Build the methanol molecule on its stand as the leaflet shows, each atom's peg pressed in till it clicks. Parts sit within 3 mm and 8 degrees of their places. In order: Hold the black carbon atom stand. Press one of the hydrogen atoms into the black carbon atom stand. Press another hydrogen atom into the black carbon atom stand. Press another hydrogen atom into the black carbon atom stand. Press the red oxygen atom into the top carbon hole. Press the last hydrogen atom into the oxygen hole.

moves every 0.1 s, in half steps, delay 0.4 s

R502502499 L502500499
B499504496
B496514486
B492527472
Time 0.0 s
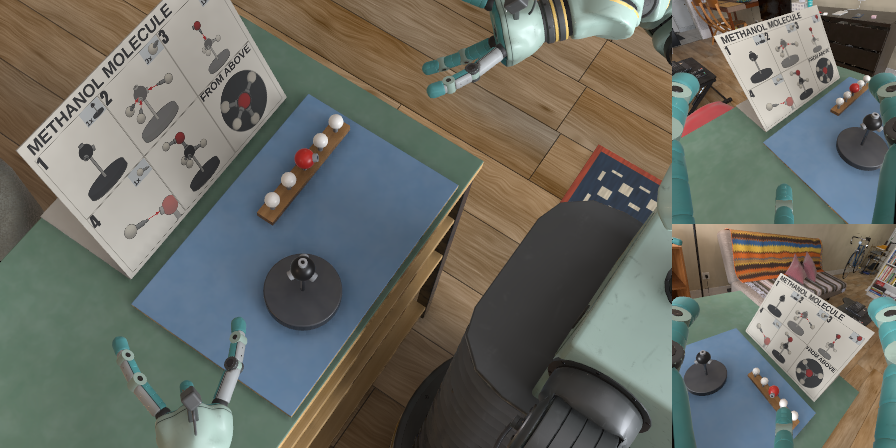C565 R542761440403522487493527596142t500418647i571541647m429541647e641792482 L465790344478525594586459531142t500582647i571459647m429459647e524813250

B488540460
R500498488 B485551450
B484558443
B484560440
B484559441
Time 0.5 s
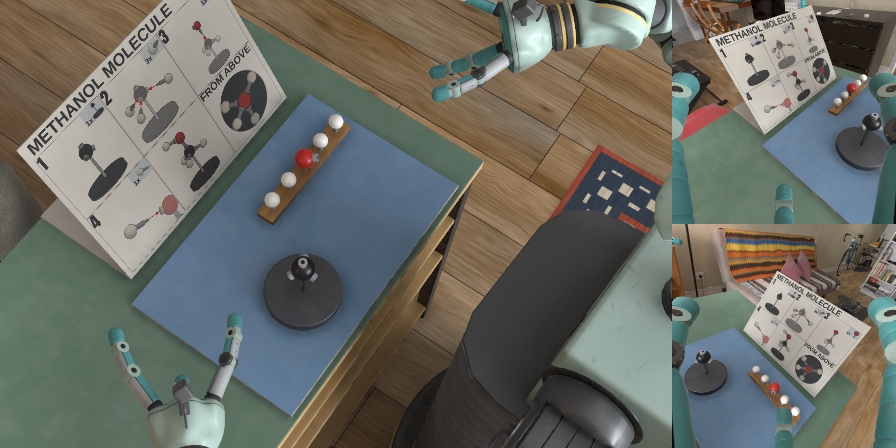C565 R545761438403522492498527596142t500418647i571541647m429541647e645792476 L463790346483526595587459527142t500582647i571459647m429459647e518813249

B485554446
B488545455
B491533466
B494520480
hold
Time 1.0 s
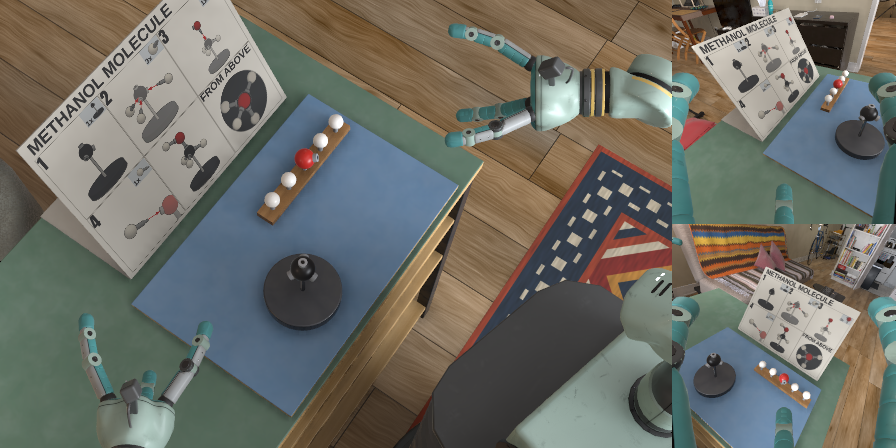C565 R553761421403523512518527595142t500418647i571541647m429541647e658792439 L453790347503525597591459508142t500582647i571459647m429459647e488813242

hold
hold
hold
hold
hold
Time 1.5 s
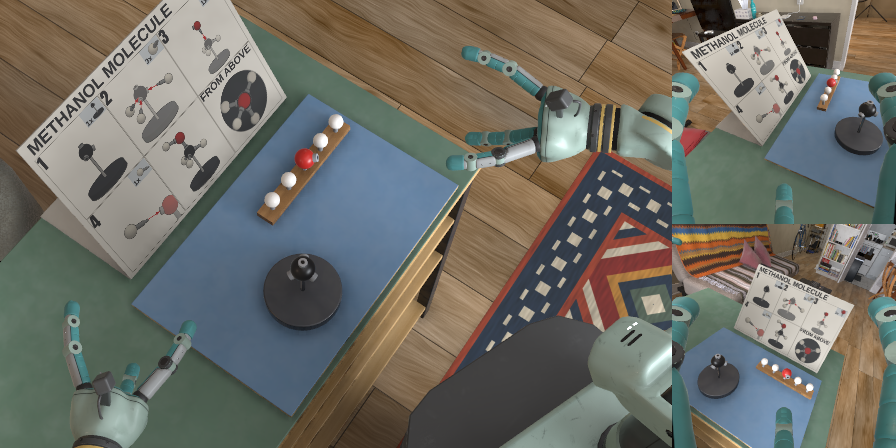C565 R554761414405523520526527593142t500418647i571541647m429541647e662793419 L449790349511525596591458500142t500582647i571459647m429459647e472813242

hold
hold
R496512515484502500500t500507500i494497500m506497500 L509506505497500500500t500493500i494503500m506503500
R487524528467504499500t500512500i490494500m510494500 L518512510494502498500t500488500i489506500m511506500
R479542545445510501500t500511500i490494500m510494500 L530518517490504497500t500489500i490506500m510506500
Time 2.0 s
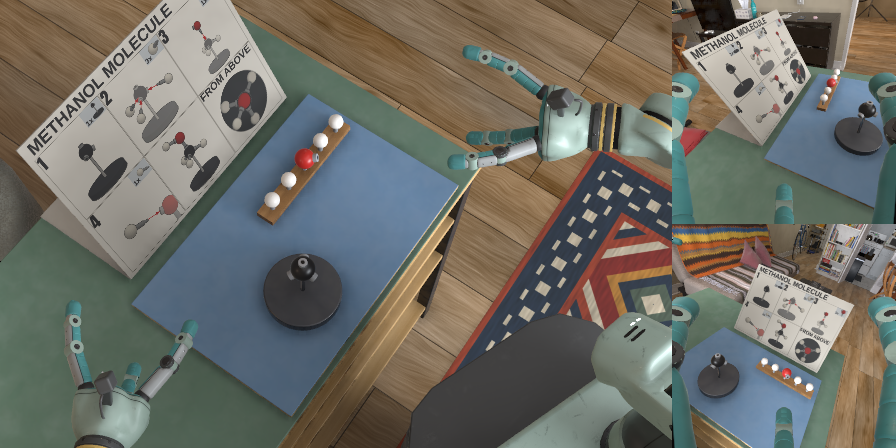C565 R554761414405523520526527593142t500418647i571541647m429541647e662792420 L449790349511525596591458500142t500582647i571459647m429459647e472813242

R474556551431516503500t500509499i491495499m509495499 L538522523488506495500t500491500i491506500m509506500
R474566551422524503500t500506500i491495500m509495500 L542526527485506496500t500494500i490506500m510506500
R473570545418528505500t500505500i490495500m510495500 L544528528484506494500t500495500i490506500m510506500
R474572541418532505500t500505500i490494500m510494500 L544528528484506494500t500495500i490505500m510505500
R475572537418534505500t500507500i490494500m510494500 L544530528484506494500t500493500i490505500m510505500
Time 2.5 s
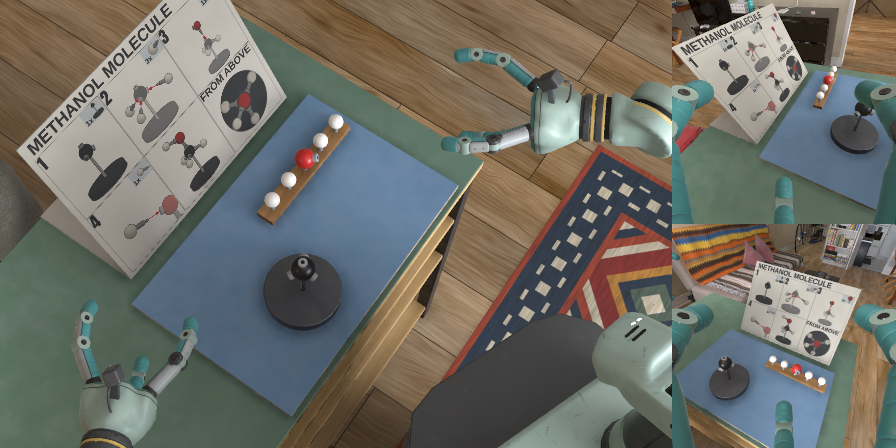C565 R552765419405526518529544585123t500430647i560535647m440535647e660795420 L452792351513529595591457501123t500570647i560465647m440465647e472812242

R477572538420536507500t500508500i490494500m510494500 L544530528485506496500t500492500i490506500m510506500
R478574536420538507500t500508500i490494500m510494500 L546528530485506496500t500492500i490506500m510506500
R476574535421538508500t500508500i490494500m510494500 L544528528485504496500t500492500i491505500m509505500
R476572535422538506500t500508500i490494500m510494500e448554475 L544526528483504496500t500491500i496503500m504503500
R476572535422538506500t500509500i491495500m509495500e445550476 L544526528483506496500t500491500i496502500m504502500
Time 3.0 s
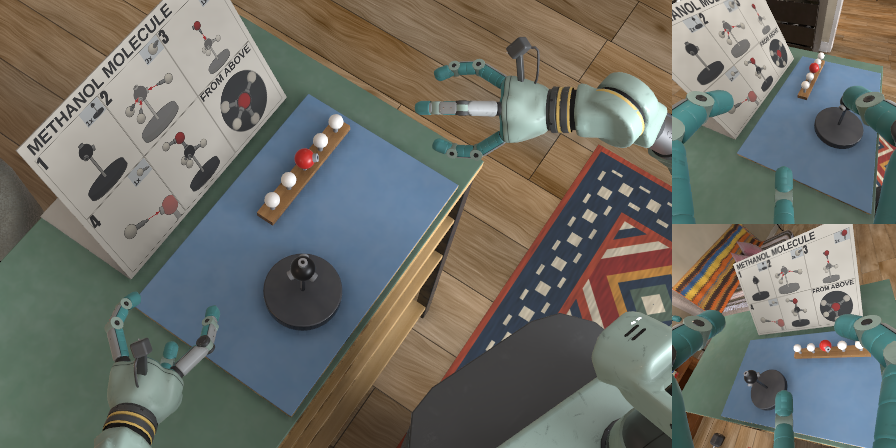C565 R547779428408534520539582542095t500440647i546527647m454527647e653806417 L460798357518538591589454502095t500560647i546473647m454473647e468809244

R477572538421540505500t500511500i495497500m505497500e443546474 L544526528484506494500t500489500
R477572538422540506500t500512500i497498500m503498500 L544528528484506494500t500493499i488507497m512507497
R477570538422542506500t500505500 L544528528484506494500t500497500i499500500m501500500
R477572538422542506500t500508498i487493496m513493496 L545528527485504496500t500499500i502499500m498499500
R478570539422542506500t500504500i499500500m501500500e459518487 L545526527485504496500t500499500
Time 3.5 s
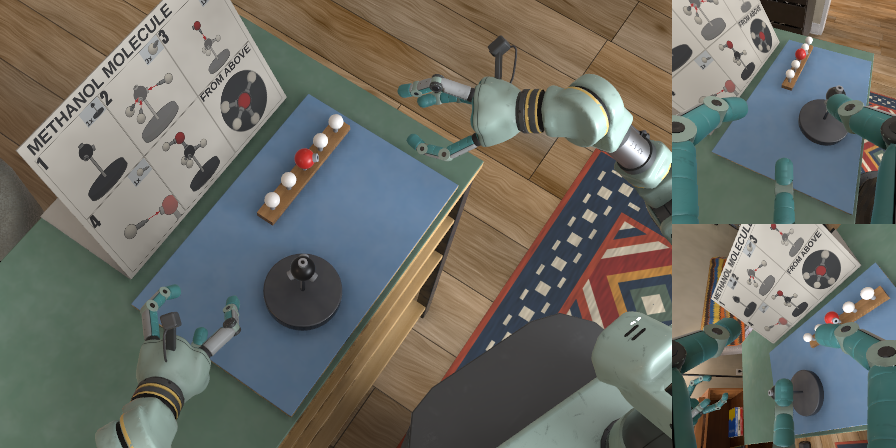C565 R542793436412541523538591482064t500453647i532518647m468518647e644817412 L469803363522547585588452504071t500547647i536479647m464479647e465807250

R477570541422542506500t500509498i491495497m509495497e470508496 L544526528484504497500
R477570541424544505500t500501501i506503502m494503502e485494506 L544526528483506496500
R477570541425544506500i505502501m495502501e484490510 L544526528483506496500
R477568541425546506500e483488512 L544526528484506494500
R479568542425546506500e472494506 L542526527484504494500
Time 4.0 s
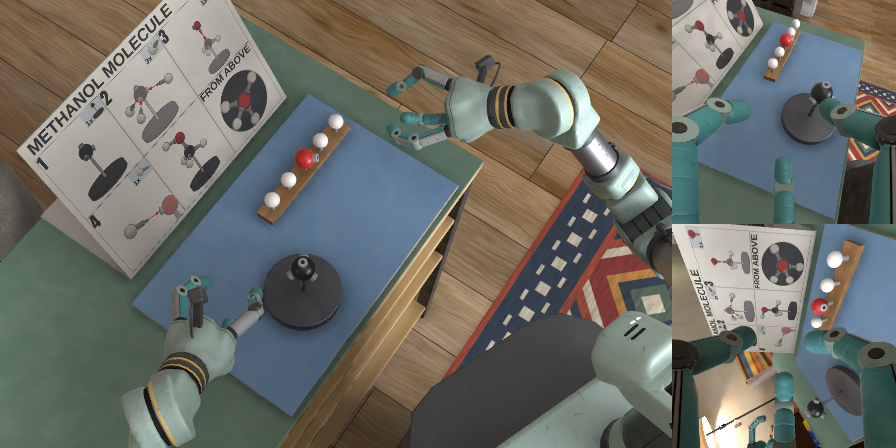C565 R537807444416550522521567429046t500465646i525515646m475515646e633825407 L478809369527555579586449506064t500541647i535480646m465480646e462808259

R477568541425546503500i501501500m499501500e468490507 L544526528485504496500
R477570541425546503500e459492505 L544528528484504497500
R476570542425546503500e461486510 L544528528484506497500
R471574541427546504500e449490505 L546530532483506496500
R469574541429544504500e447486505 L545534534484504494500
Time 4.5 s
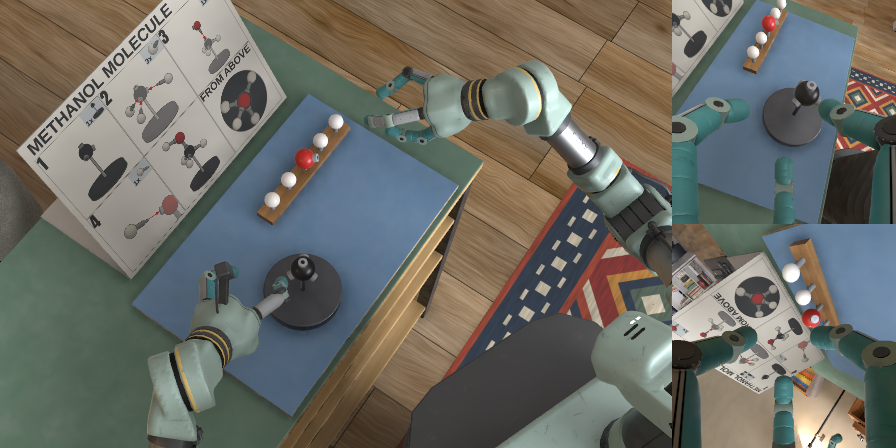C565 R532821452420558519492521402052t500466647i529517647m471517647e630824408 L486814375532563571585447509065t500541647i535480646m465480646e461809270

R466564532446534502500e451484506 L542536534
R469552522466522501500e459486505 L533534529494502498500
R478530511 L520524519
R489516504
hold
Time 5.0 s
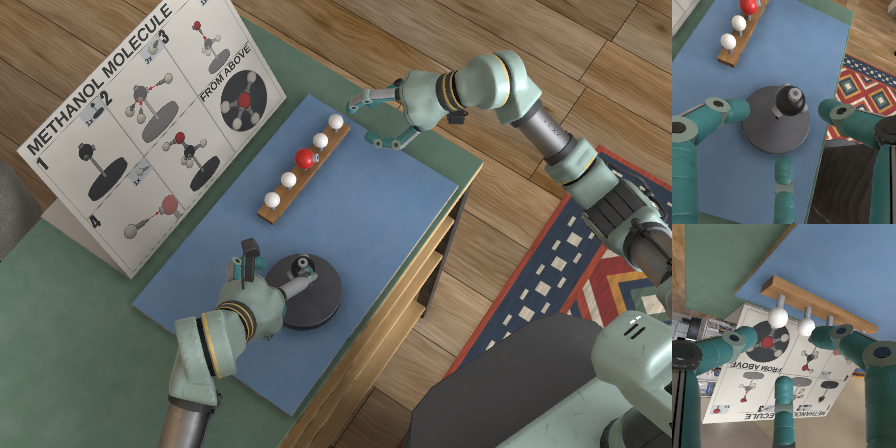C565 R526836461423563511463471412052t500466647i530517647m470517647e621822409 L495820381536570562583446512065t500541647i535480646m465480646e461810282

hold
hold
hold
hold
L501502498
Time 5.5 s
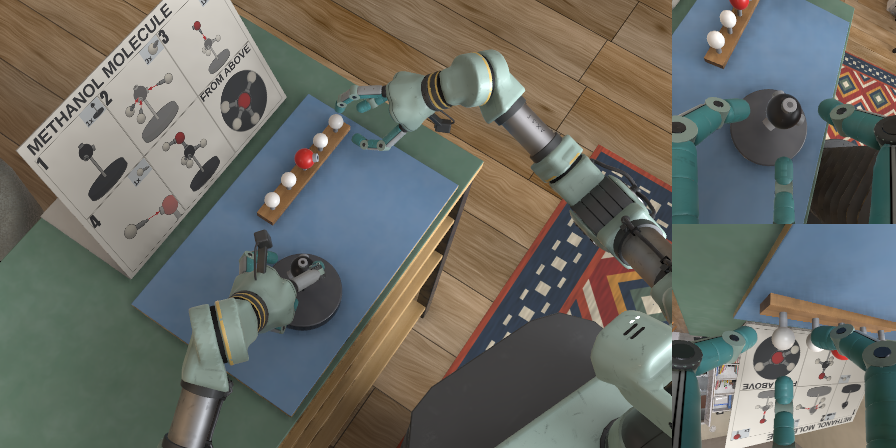C565 R523841463424564510457462418052t500466647i530517647m470517647e616821409 L498824384537570561583446513065t500541647i535480646m465480646e463813287

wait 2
R489510501499500502500t500505500i496498500m504498500 L508514509497500500500t500495500i496502500m504502500
R475518503 L513524519
R465524505t500505500i496498500m504498500 L518532525t500495500i496502500m504502500
R466526503t500505500i496498500m504497500 L515530525t500495500i496503500m504503500
R475522503t500505500i496498500m504497500 L515524520t500495500i496503500m504503500
R484514500t500505500i496497500m504498500 L510516513t500495500i496502500m504502500
Rt500505500i496497500m504498500 L508510506t500495500i496502500m504502500
Rt500505500i496497500m504498500 Lt500495500i496502500m504502500
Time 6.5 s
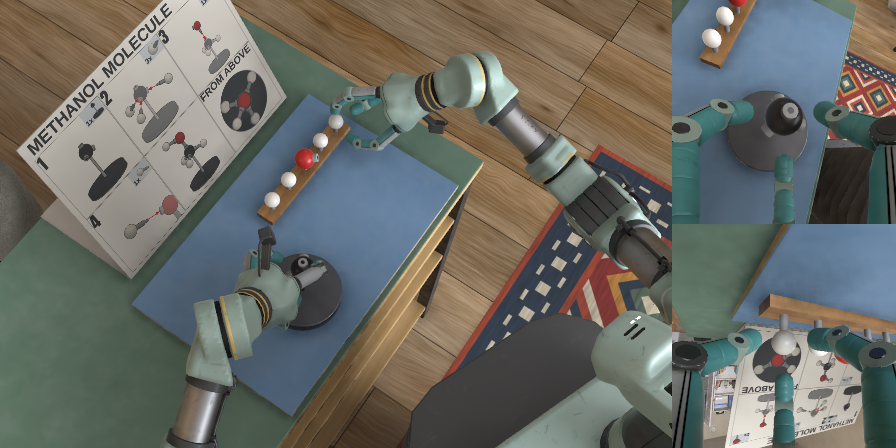C565 R519843464424564509457461418044t500471647i526515647m474515647e613820409 L500827387537571560583446513057t500536647i532481646m468481646e464814289

R500502500t500505500i496498500m504498500 Lt500495500i496502500m504502500
Rt500505500i496498500m504498500 Lt500495500i496502500m504502500
Rt500505500i496498500m504498500 Lt500495500i496502500m504502500
Rt500505500i496498500m504497500 Lt500500499i496502500m504502500
Rt500503500i498499500m504497500 Lt500501500i501500500m504503500
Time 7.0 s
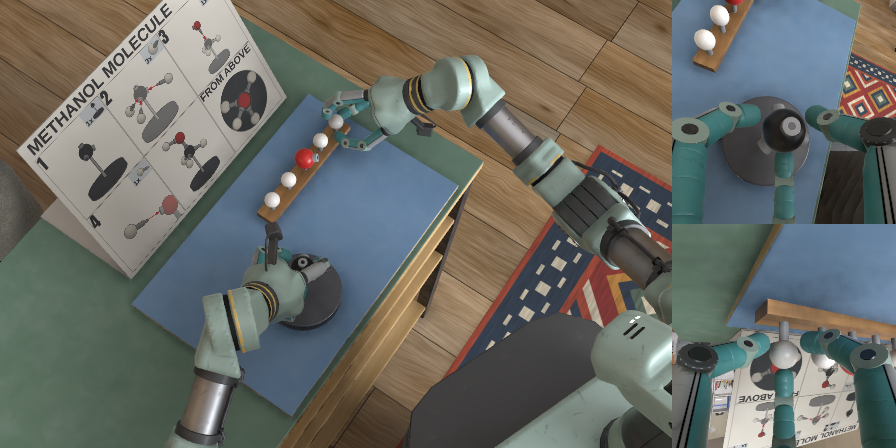C565 R516846464424564509457461418030t500479647i521512647m479512647e609820408 L501830390537571560583446513043t500528647i526485646m474485646e466816291

Rt500503498i496498498m503498498 Li501500500m504503500
Rt500508496i490494495m509495495 Lt500495499i495503498m503502498
Rt500510495i487492493m512493493 Lt500491497i489506496m508505496
Lt500491496i488506495m509505495
Lt500491496i488507495m511506495
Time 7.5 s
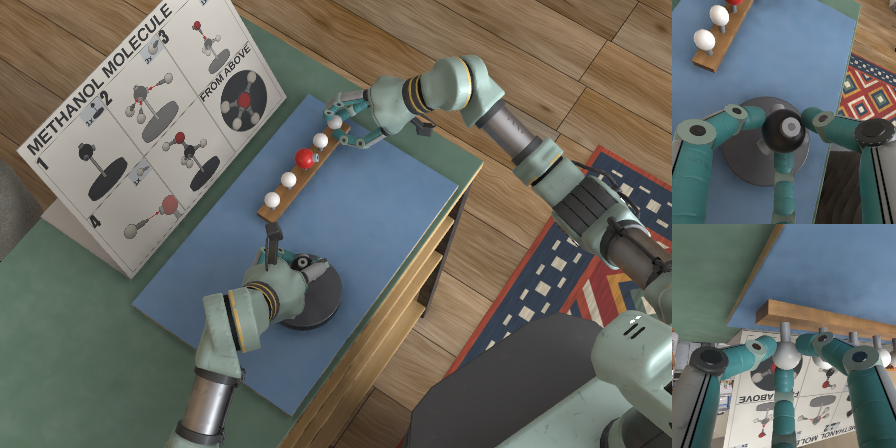C565 R516846464424564509457461418021t500484647i517510647m483510647e609820408 L502830390537571560583446513035t500526647i523487647m479488647e466816291

R503500497
hold
hold
R503502497
hold
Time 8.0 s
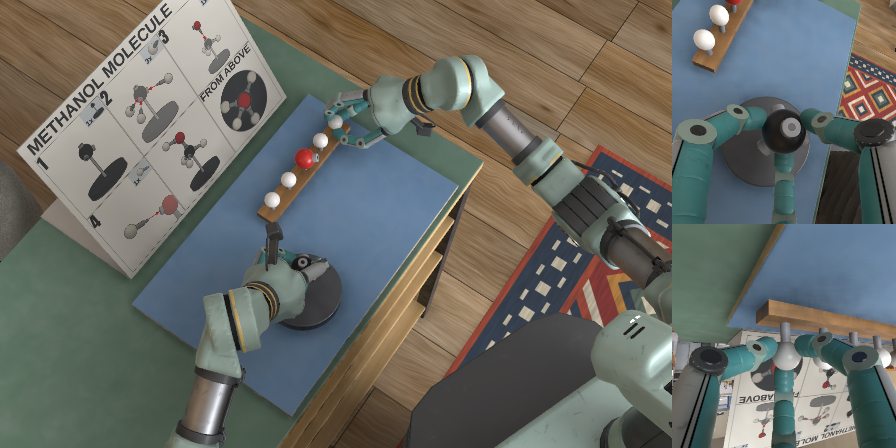C565 R516846464424564509457461418018t500485646i516510646m484509646e609820408 L502830390537571560583446513032t500524646i522488646m480489646e466816291

hold
R503478497
R502456494496502499500
R506436479478504498500
R509436461457508496500
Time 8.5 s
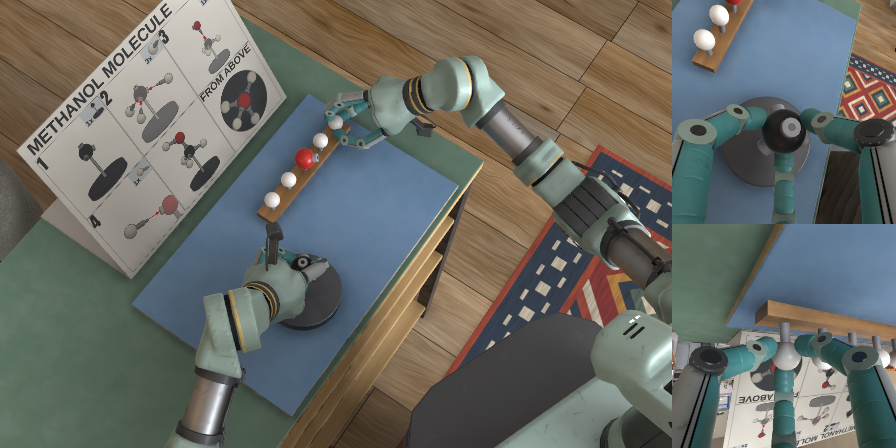C565 R516846464424564509457461418018t500485646i516509646m485509646e609820408 L502830390537571560583446513032t500524646i522488646m480489646e466816291

R505452440435512494500
R499470429422514491500 Li488505495
R492490421414514491500t500510495i487491493m512494494
R486500419412514490500t500511495m513494494
R482506418411514492500 Lt500490496i486507494m512507494
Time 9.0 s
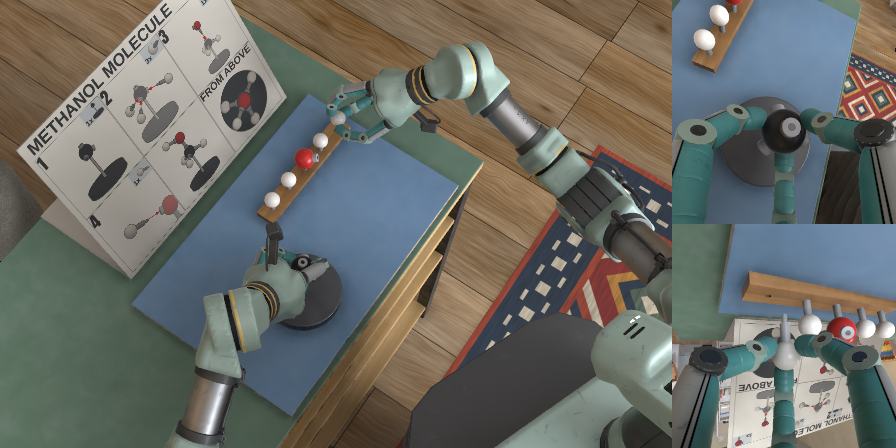C565 R517837460425566503454451425018t500485646i516509646m485509646e610817411 L502830390536571560583446513032t500524646i522488646m480489646e466816291

R482508418412514490500i486491492m513493493 Lt500489496i485508494m514508494
R481510419411514489500i485491492 Lt500487495i483508492m515509492
R479510418411514489500t500511494e456510474
R478510420411514489500t500512494i485491491m514492493e457516470
R478512420412512487500i484490491e460518467
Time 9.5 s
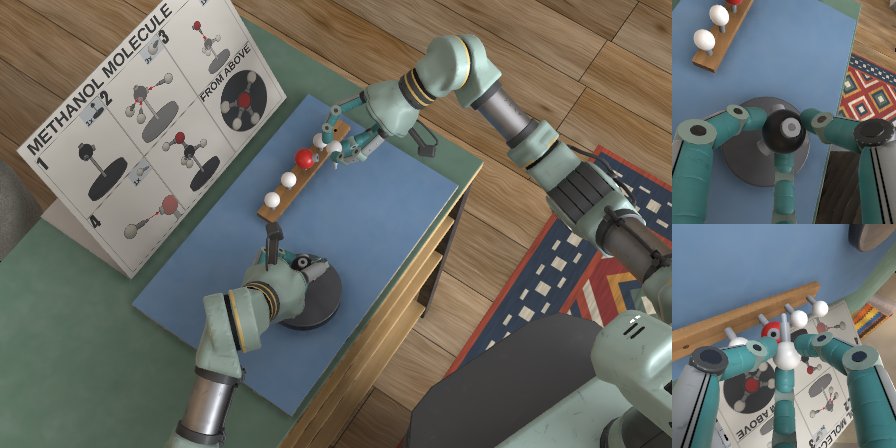C565 R514835444427563472445422469018t500485646i516509646m485509646e606814412 L502830390537571560583446513031t500524646i521487646m480489646e466816291

R479512421411512486500e464522465
R478514423412510485500m515492492
R477514421411510486500
R476512419416510486500
R479506421435508491500
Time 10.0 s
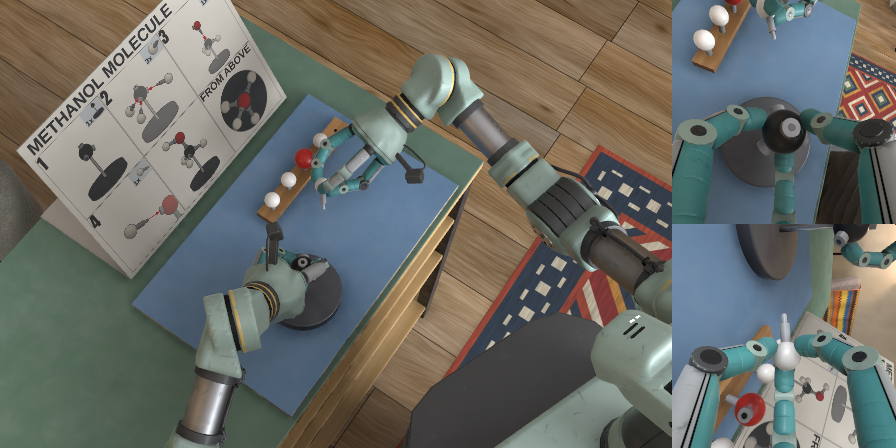C565 R510837428428542446438425524018t500485646i516509646m485509646e599817406 L502830390537571560583446513031t500523646i521487646m480489646e466816291

R486498432458506494500
R494494454
hold
R500498490497500500500
hold
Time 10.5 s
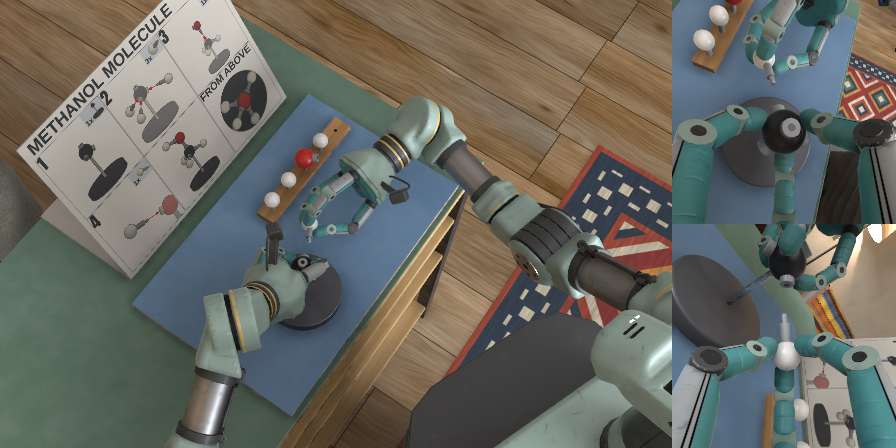C565 R505838412426515434436456563018t500485646i516509646m485509646e593824397 L502830390537571560583446513031t500523646i521488646m480489646e466816291

hold
hold
R502500494503504497500
R502498491505508497500
R503496490
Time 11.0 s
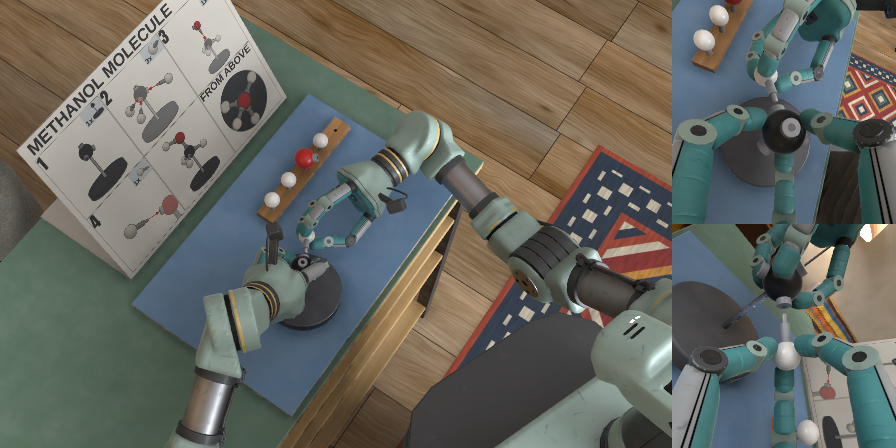C565 R504837408425511434436461566018t500485646i516509646m485509646e593829392 L502830390537571560583446513031t500523646i521488646m480489646e466816291

R502494488
R500496490500502500500
R500498490
R500498490
R500498490
R502498491
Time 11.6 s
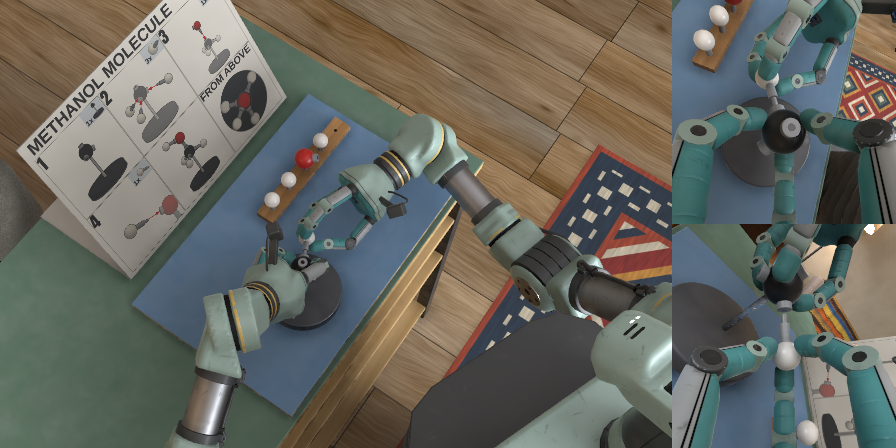C565 R505837406424514437438460567018t500485646i516509646m485509646e594831389 L502830390537571560583446513031t500523646i521488646m480489646e466816291

hold
hold
hold
R501500496t500514493i481488488m518490490 Lt499485494i480509490m518510491
R500498490t500517491i477486485m521488487 L500500500t499482492i476511487m522512488
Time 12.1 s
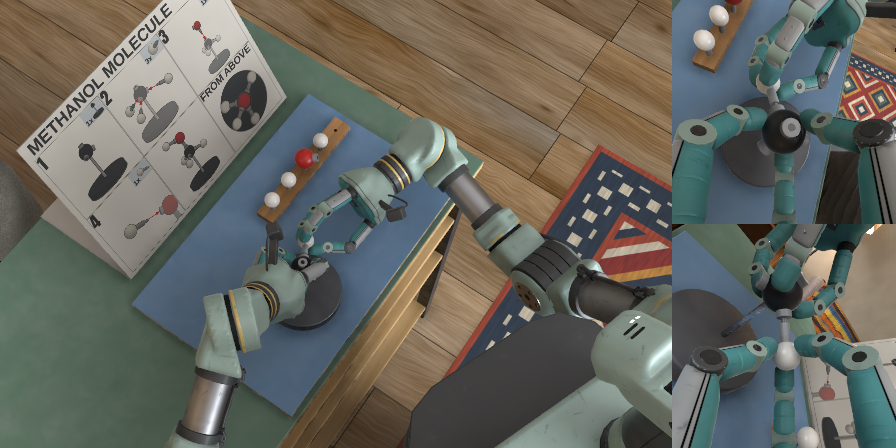C565 R504836405423514437438460568018t500485646i516509646m485509646e595833388 L502830390537571560583446513031t500523646i521488646m480489646e466816291

R500496487t500518490i476486484m522488486 L500500503i475511487
R500496484 L501500506
R500494482m522487486 L501500508t499482491m523513487
R499494479 L501500508
R498492477 L501500508
Rt500516491i478483485 L500500510t499483492i477512487m522512488
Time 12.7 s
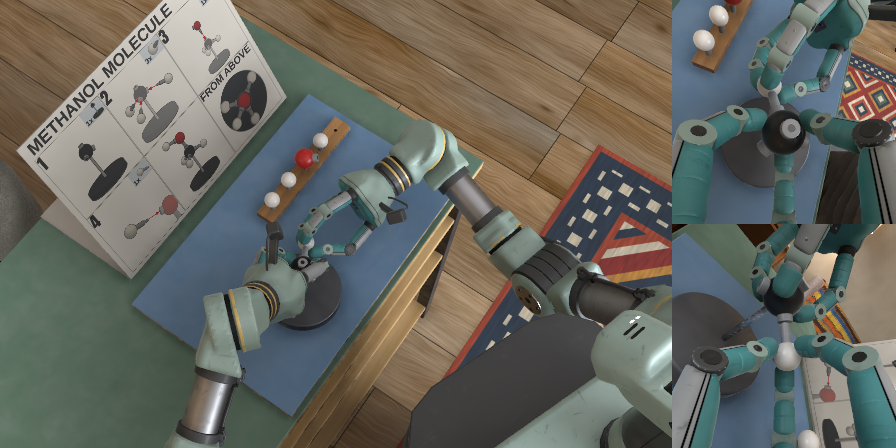C565 R504836404423514438438460568017t500486646i515510646m485509646e595833387 L502830390537571560583446513030t500523646i521487646m480489646e466816292

R498492480
R497494482t500516491i478485486m524485485 L501500508
R499496489 L499500504t499483492i478512488m524513487
R498498496 L500500500
R500500500 L500500497
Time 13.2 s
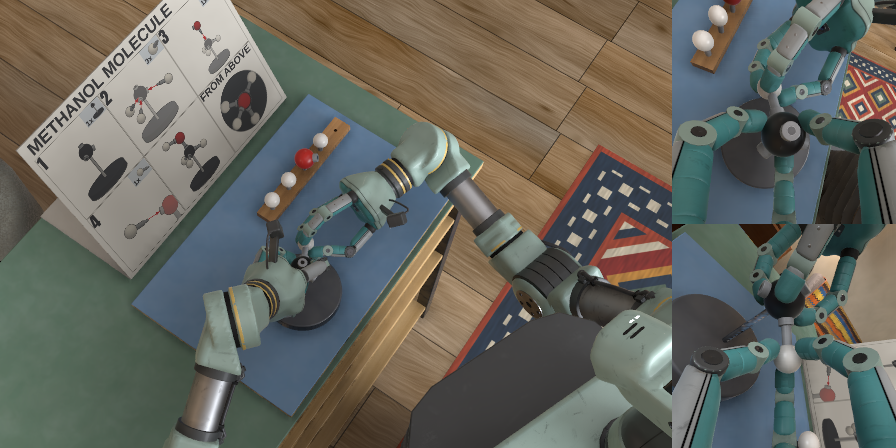C565 R504835403422515439439460568017t500487645i514511646m484510646e595834385 L502830390537572559583446513030t500522645i519487645m479488646e466816292

R500502503 L499500494
R500502503
Rt500517490i477486485m522486486
hold
hold
R504500501t500514493i481490490m516490491
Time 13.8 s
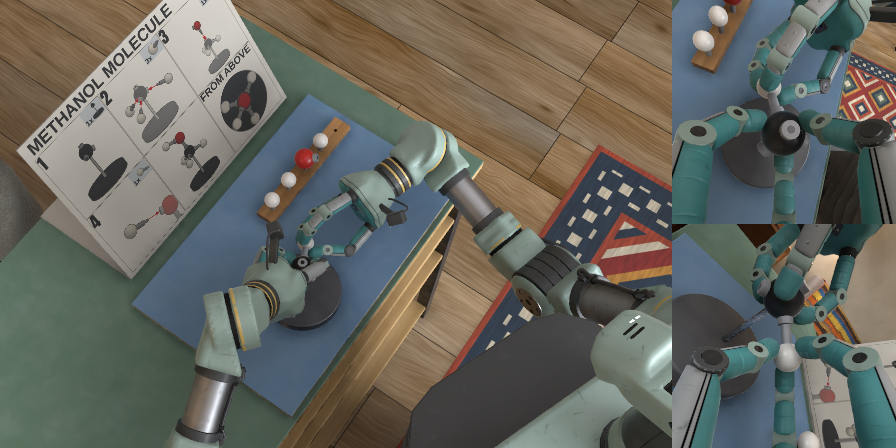C565 R504836403423514438438460568017t500487645i515510646m485510646e595834386 L502830390537571560583446513030t500522646i520487645m480488646e466816292

R509500505t500505498i493496497m506496497
R520498514t500499500i501500500m499500500e505498507
R531496528504500501500t500498500i502501500m498501500
R544492554525494505500t500497499i502501499m498501499
R548490573548486511500t500495500i503502500m496503500
R540490584571478514500t500485500i511506500m489507500 Lt499483492m524513486
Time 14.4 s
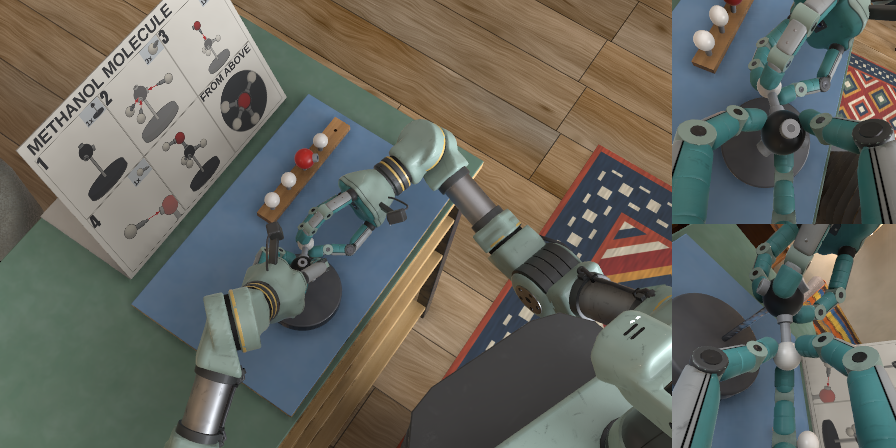C565 R504836404423514437438460567019t500485646i516510647m484510646e595833387 L502830390537571560583446513030t500522646i521487646m480488646e466816291

R530492587584472517500t500484501i511506500m489506501
R521496585594470518500m491505501
R515498582596468519500
R513498578598468519500t500498500
R512498577597466517500
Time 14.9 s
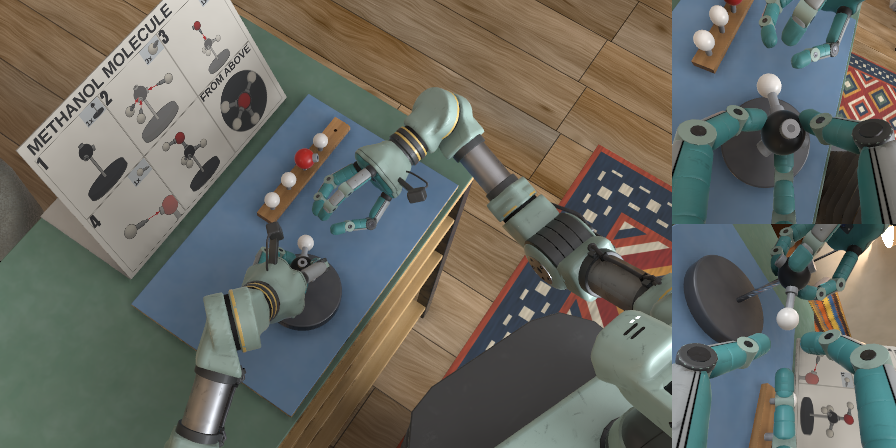C565 R512834416427526437436441550036t500475646i523514646m477514646e599828397 L502830390537571560583446513030t500522646i521487646m480488646e466816291

R512498577597466517500e505448535
R512498577598464516500e507458529
R512500574597464515500
R512502574597462515500
R509504574597462515500
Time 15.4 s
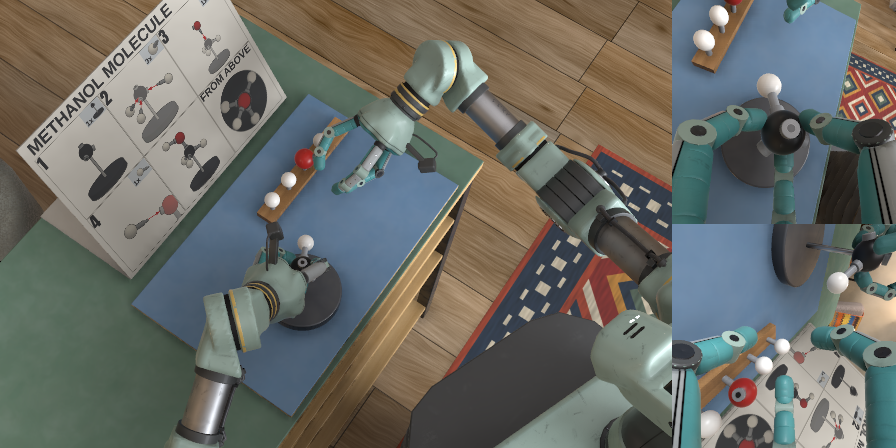C565 R515835433435556449441420487052t500466647i529517646m471517647e602813411 L502830390537571560583446513030t500522646i521487646m480488646e466816291

R507508573594464512500
R497516554575472510500
R488524537552480506500
R487524515 Lt499483492m525513486
R491514505 Lt499483492i477511488
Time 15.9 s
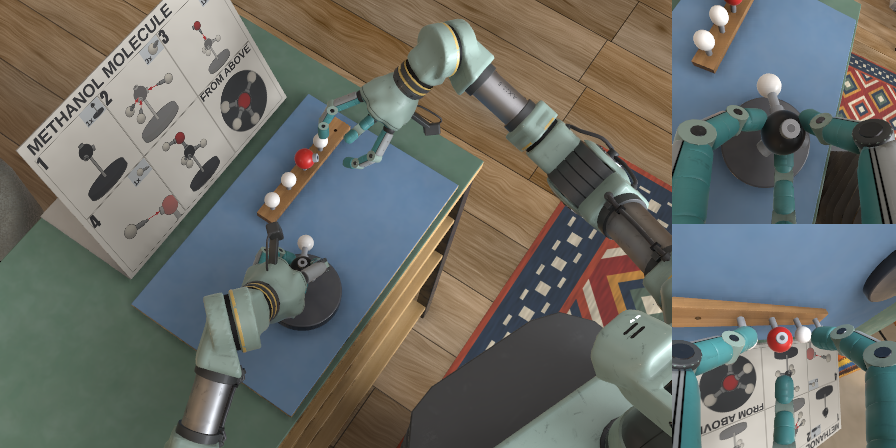C565 R517836449437575478461445426052t500466647i529517646m471517647e605807416 L502830390537571560583446513030t500522646i521487646m480488646e466816291

Lt499483492
Lt499483492m524512486
R501502498 Lt499483492
Lt499483492
R495508496t500505500i496498500m504497500 Lt499483492
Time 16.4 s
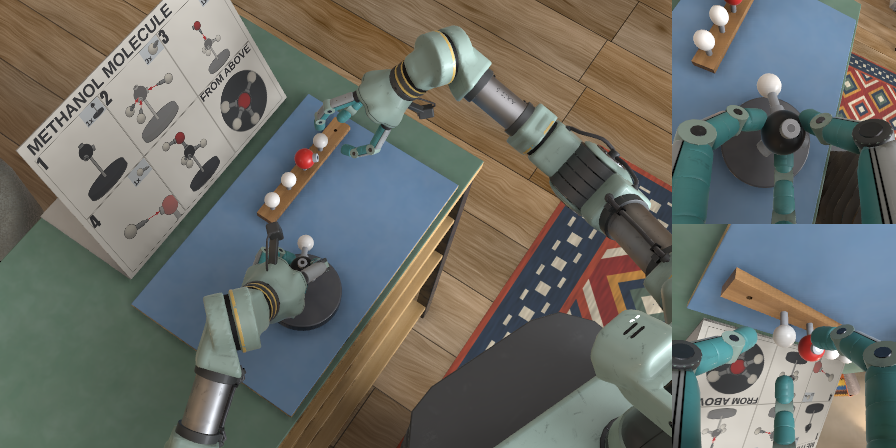C565 R515839456436577492472468410052t500466647i529517646m471517647e606807416 L502830390537571560583446513030t500522646i521487646m481488646e466816291

R484520494502500501500 Lt499483492
R474530494t500505500i496498500m505497500 Lt499483492
R469534493t500505500i496498500m505497500 Lt499483492
R474530494t500505500i497498500m505497500 Lt499483492
R481522495t500505500i497498500m505497500 Lt499483492
R488514495t500505500i497497500m505497500 Lt499483492
Rt500505500i497498500m505497500 Lt499483492
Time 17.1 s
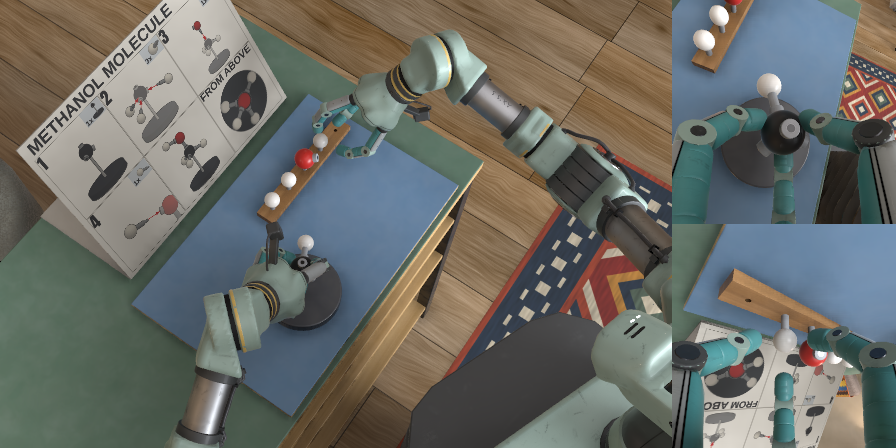C565 R513842456436577493472468410043t500471647i526515646m475515647e604808415 L502830390536571560583446513030t500522646i521487646m481488646e466816291

Rt500505500i496498500m505497500 Lt499483492
Rt500505500i496498500m505497500 Lt499483492
Rt500505500i496498500m505497499 Lt499483492
Rt500500499i496498500m501500499 Lt499483492
Rt500499500i496498500 Lt499483492i477510488
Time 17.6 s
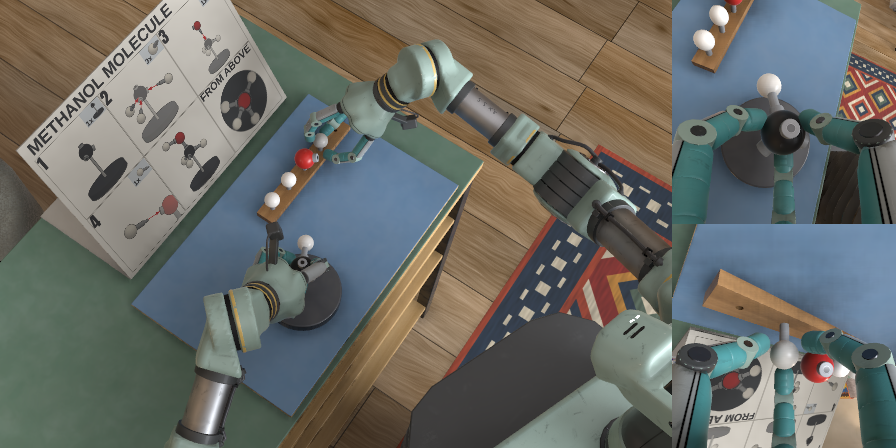C565 R509846455436576493472468410029t500479647i521512646m482510647e600808413 L502830390537571560583446513030t500522646i521487646m481488646e466816291

Rt500503499i498499499m504497498 Lt499483492
Rt500509497i494496496m510494495 Lt499483492
Rt500512495i490494494m514492493 Lt499483492
R501496498 Lt499483492
R501478498m512492494 Lt499483492
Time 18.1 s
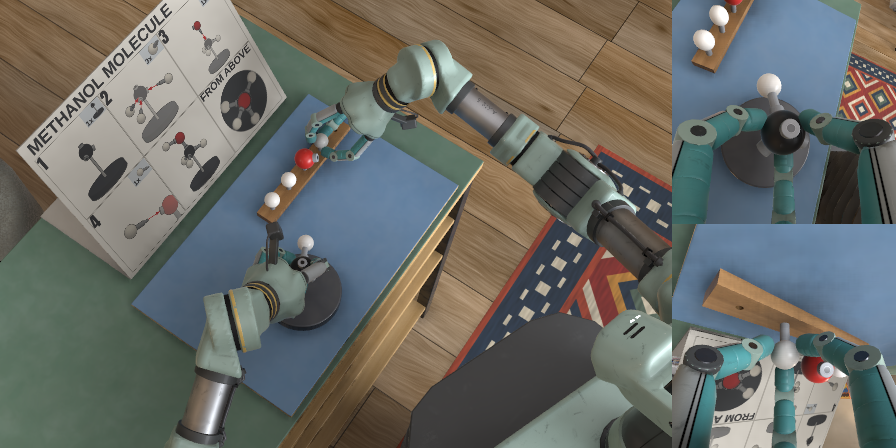C565 R509846455436576493472468410022t500481646i517510647m484510647e600808413 L502830390537571560583446513030t500522646i521487646m481488646e466816291

R504456495503498500500t500509496 Lt499483492
R518444478518490507500 Lt498483492
R533442457534480512500e568538499 Lt498483492
R544458430553470520500t500510496i489494495m512491494 Lt498483492
R546476409568460525500t500511495i488493494m514490493 Lt498483492
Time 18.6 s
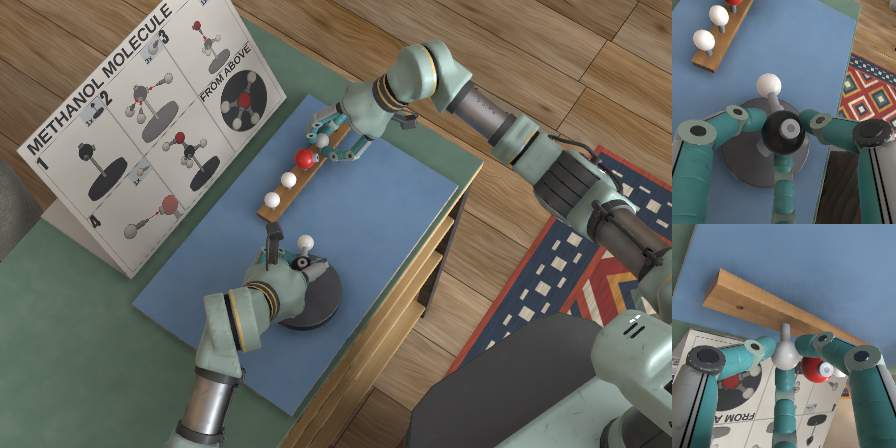C565 R509845455436577493472468410019t500484646i516510646m486509646e600808413 L502830390537571560583446513030t500522646i521487646m481488646e466816291

R542496392575456528500t500512494i486492493m515490491 Lt498483492
R534506383578452531500t500513493i485492492m516489490 Lt498483492
R525512381580452532500 Lt498483492
R521514380580452535500t500513494 Lt498483492
R518514380580452535500 Lt498483492
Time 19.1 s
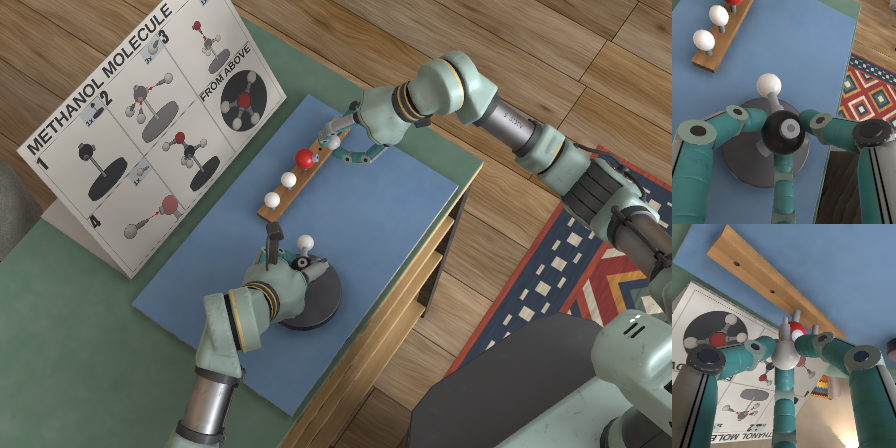C565 R514835447430571502486490401019t500484646i516509646m486509647e614816412 L502830390537571560583446513030t500522646i521487646m481488646e466816291

R518514380580452535500 Lt498483492
R517514382581454533500 Lt498483492
R515516381583456534500 Lt498483492
R512514378586460534500 Lt498483492
R509512373586462534500e546532437 Lt498483492
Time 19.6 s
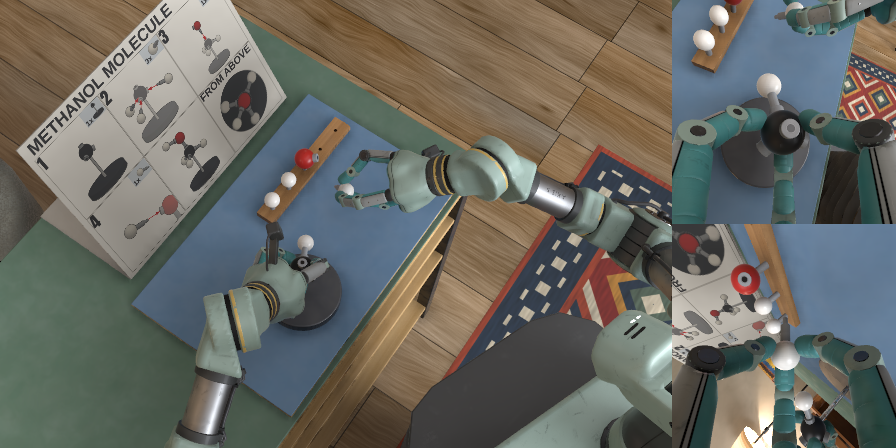C565 R519837424414550511514544411018t500484646i516509646m486508646e633832400 L502830390537571560583446513030t500522646i521487646m481488646e466816291

R502508365591470534500e525550407 Lt498483492
R492502362593480532500e505564374 Lt498483492
R478494389579490526500e480558383 Lt498483493i477510489
R466486434557496518500e463540418 Lt498483493
R469486472532500511500 Lt498483492
